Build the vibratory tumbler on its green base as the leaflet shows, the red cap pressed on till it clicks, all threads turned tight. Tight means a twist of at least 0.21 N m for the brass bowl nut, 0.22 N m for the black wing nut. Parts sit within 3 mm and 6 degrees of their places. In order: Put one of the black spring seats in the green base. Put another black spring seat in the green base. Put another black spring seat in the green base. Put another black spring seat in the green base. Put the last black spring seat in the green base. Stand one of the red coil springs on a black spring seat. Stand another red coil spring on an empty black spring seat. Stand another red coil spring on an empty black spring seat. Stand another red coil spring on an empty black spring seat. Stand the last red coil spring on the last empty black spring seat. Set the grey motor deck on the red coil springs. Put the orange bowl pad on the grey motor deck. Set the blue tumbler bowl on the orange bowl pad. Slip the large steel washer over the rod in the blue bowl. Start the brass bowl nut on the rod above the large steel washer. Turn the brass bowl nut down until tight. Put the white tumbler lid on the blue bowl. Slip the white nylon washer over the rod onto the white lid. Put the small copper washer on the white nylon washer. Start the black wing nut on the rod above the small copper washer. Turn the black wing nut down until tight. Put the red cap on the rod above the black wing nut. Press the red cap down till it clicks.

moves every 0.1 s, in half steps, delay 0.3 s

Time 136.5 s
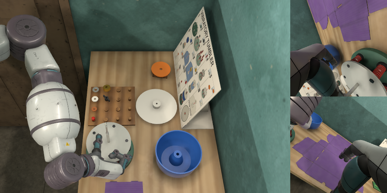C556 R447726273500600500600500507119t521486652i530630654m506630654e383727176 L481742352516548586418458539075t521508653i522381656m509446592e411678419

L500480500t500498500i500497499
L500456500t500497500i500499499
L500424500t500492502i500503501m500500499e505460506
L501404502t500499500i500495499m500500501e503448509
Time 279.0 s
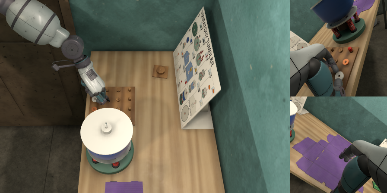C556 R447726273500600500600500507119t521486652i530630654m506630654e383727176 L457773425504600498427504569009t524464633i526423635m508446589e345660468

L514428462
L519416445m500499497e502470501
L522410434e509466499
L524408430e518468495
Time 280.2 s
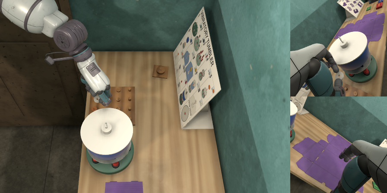C556 R447725273500600500600500507119t521486652i530630654m506630654e383727176 L467727392505600498427505568009t524464633i527423636m509445582e354642465

L522468429e550476473
L518482441e543480476
L518484455
L508510475
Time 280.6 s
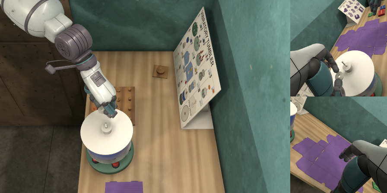C556 R447726273500600500600500507119t521486652i530630654m506630654e383727176 L473717374504600498427504568009t524464633i527423636m509445582e366636459

L504512489
hold
hold
hold
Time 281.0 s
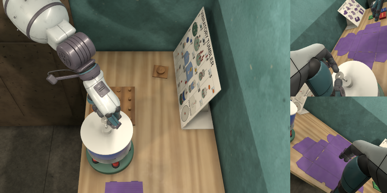C556 R447726273500600500600500507119t521486652i530630654m506630654e383727176 L476716366504600498427505568009t524464633i527423636m509445582e371634456

hold
L498504501
L496508501
hold
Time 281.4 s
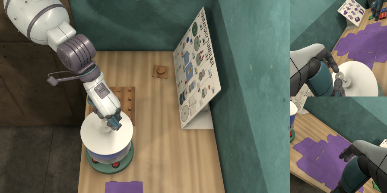C556 R447726273500600500600500507119t521486652i530630654m506630654e383727176 L476716365505600498427505569009t524464633i527423636m509445582e371634456

hold
hold
L500500500
L501502502
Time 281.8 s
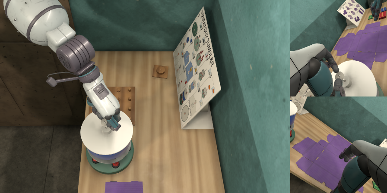C556 R447726273500600500600500507119t521486652i530630654m506630654e383727176 L476717366505600498427505569009t524464633i527423636m509445582e371635457

L502504501
L502504499
L502504499
L504504499
L502506501
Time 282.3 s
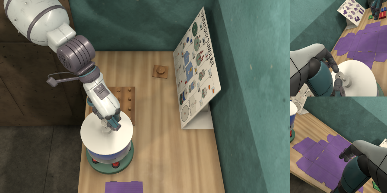C556 R447726273500600500600500507119t521486652i530630654m506630654e383727176 L476717366505600497427505569009t524464633i527423636m509445582e372635456

L500508500
hold
hold
hold
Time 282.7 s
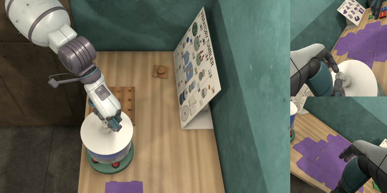C556 R447726273500600500600500507119t521486652i530630654m506630654e383727176 L476719365505600498427505569009t524464633i527423636m509445582e372635456

L500508500
L500518500
L499526502
L499526502
L500522500
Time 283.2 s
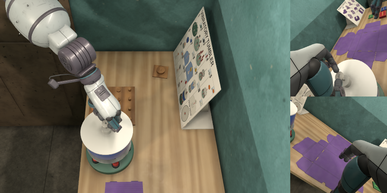C556 R447726273500600500600500507119t521486652i530630654m506630654e383727176 L476720365505600498427505569009t524464633i527423636m509445582e372636456

L500516500e505498497
L500508500
hold
hold
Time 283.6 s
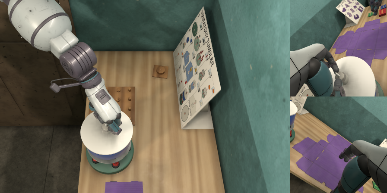C556 R447726273500600500600500507119t521486652i530630654m506630654e383727176 L476725366505600498427505569009t524464633i527423636m509445582e373638456

hold
L500502500t501498499m500500499
Lt500499500i500501500m500500499
Lt500501500i500499500m500500501
Lm500500501
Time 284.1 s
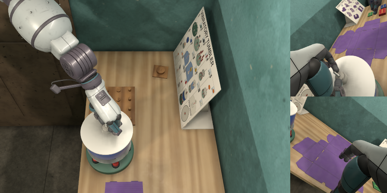C556 R447726273500600500600500507119t521486652i530630654m506630654e383727176 L476726366505600498427505569009t524464633i527423636m509445582e373637456

Lt500501500i500498500
Lt500503500i499495500m500501504
Lt500506501i499492500m500500507
Lt500505500m500500508
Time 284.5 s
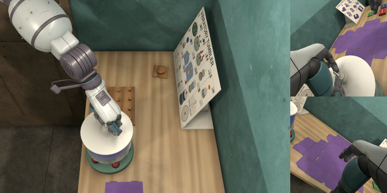C556 R447726273500600500600500507119t521486652i530630654m506630654e383727176 L476726366505600498427505569011t524465633i527423636m509445582e374637456

Lt500502500m500500506
Lm499500504
L500498500
L500486500
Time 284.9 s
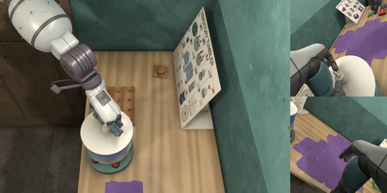C556 R447726273500600500600500507119t521486652i530630654m506630654e383727176 L476726366505600498427505569020t524470634i526415636m509446589e374637456

L500470500m500500501
L500454500
L497448503
L488458526e471490514
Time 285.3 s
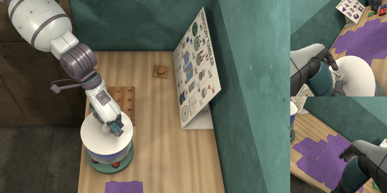C556 R447726273500600500600500507119t521486652i530630654m506630654e383727176 L476724366505600498427505569019t524470633i526414636m508446592e373637456

L480480550e453500525
L471514575500500500500e440520532
L463542587e430536537
L461552593e429540535
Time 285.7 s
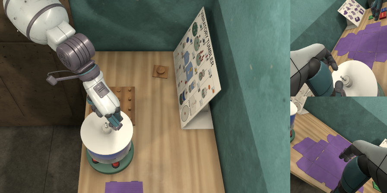C556 R447726272500600500600500507119t521486652i530630654m506630654e383727176 L475715369505600498427505568019t524470633i526414636m508446593e366635459

L462560591e432538530
L468560584e443532522
Re499494498 L468568576e451530516
L472586565e467532511
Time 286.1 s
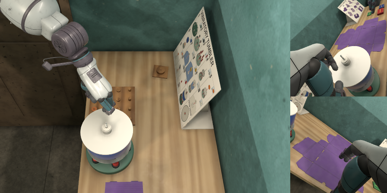C556 R447726273500600500600500507119t521486652i530630654m506630654e383727176 L467723388505600498427505569019t524470633i526414636m508446593e352643466

L480592552e486526504
L483606541e498530501
L488600534e504526499
L489592528e511520497
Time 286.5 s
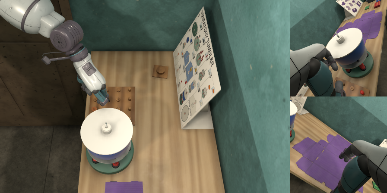C556 R447725273500600500600500507119t521486652i530630654m506630654e383727176 L461739403505600498427505569019t524470633i526414636m508446593e345649469

L490580524
L492564519
L494554513
L496540507
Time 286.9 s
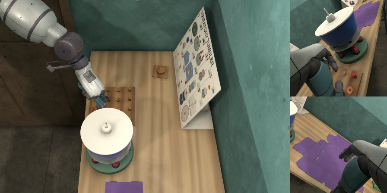C556 R447726273500600500600500507119t521486652i530630654m506630654e383727176 L458760410504600498427505569019t524470633i526414636m508446593e346655468

L499526504
hold
L500504500
hold
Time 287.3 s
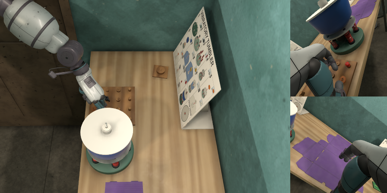C556 R447726273500600500600500507119t521486652i530630654m506630654e383726176 L457770412505600498427505569019t524470633i526414636m508446593e348658468

hold
L499506498t500498500i500502500
L499514498i500502499
L500516500t500496499i500504498m500500497
L500512500t500500499i500501500m501500500
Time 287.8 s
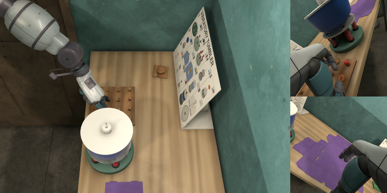C556 R447726273500600500600500507119t521486652i530630654m506630654e383726176 L457771412505600498427505569019t524470633i526414636m508446593e348659468

Lt500499500i500502500m500500499
L500502500t500501501i500499501m500500502
Lt501500500i500501500m500500501
Lt500499500i500499500m500500501
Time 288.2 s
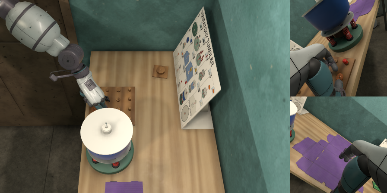C556 R447726273500600500600500507119t521486652i530630654m506630654e383727176 L457774412505600498427505569015t524467633i526417635m509446592e349660467

Lt500499500
hold
L501502502
hold
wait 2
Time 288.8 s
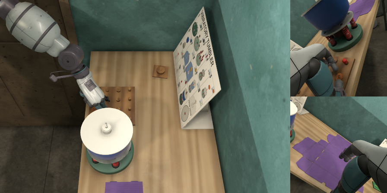C556 R447726273500600500600500507119t521486652i530630654m506630654e383726176 L457774412505600498427505569015t524467633i526417635m509446593e349660467

Lt500497500i500503500
Lt500495500i501505500
hold
Li501505500
Li500505500
Lt500499500i500505500
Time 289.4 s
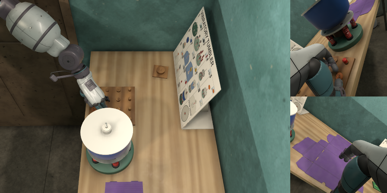C556 R447726273500600500600500507119t521486652i530630654m506630654e383727176 L457775412505600498427505569009t524463633i526421635m509446593e349660467

Lt499498500i500505500
Lt500497500i500500501
Lt500500499i500501499m500500499
Lt501498498i501502498m500500496
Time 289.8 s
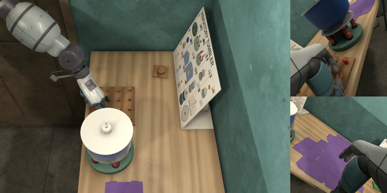C556 R447726273500600500600500507119t521486652i530630654m506630654e383726176 L457774412505600498427505569005t524461634i527426635m509446593e349660467

L500500500
L501496498t501496499i501504499m500500496
L501484498i500504499m500500496
L500472500m500500496e495482503
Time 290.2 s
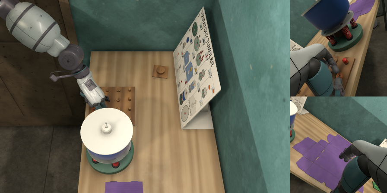C556 R447726273500600500600500507119t521486652i530630654m506630654e383727176 L457774412505600498427505569004t524461633i527426635m509446590e349660467

L501456496t500497499m500500496
L504438487m500500496
L509422478
L514408469m500499497
